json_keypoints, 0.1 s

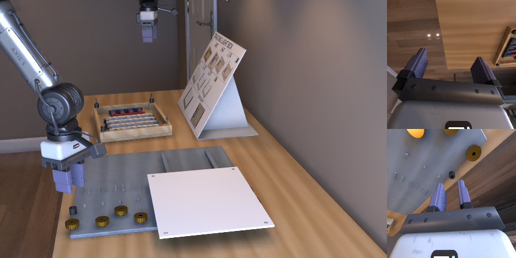R 229 -647 78, 0 0 -100, -38 -92 0, 27. L 223 405 230, 0 0 -100, 0 -100 0, 94. Base. Camera 595 -1625 521, -10 95 -31, 100 9 -3
{"right": {"points": [229.2, -646.9, 198.3, 238.4, -625.1, 78.3, 220.4, -668.8, 78.3]}, "left": {"points": [222.9, 404.8, 349.9, 223.0, 348.2, 229.7, 222.5, 462.2, 230.1]}, "base": [0.0, 0.0, 0.000]}

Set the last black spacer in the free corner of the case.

{"right": {"points": [228.5, -647.1, 191.5, 237.5, -625.7, 71.4, 219.5, -669.5, 71.6]}, "left": {"points": [222.9, 405.1, 350.0, 223.0, 348.5, 229.8, 222.5, 462.5, 230.2]}, "base": [0.0, 0.1, 0.000]}
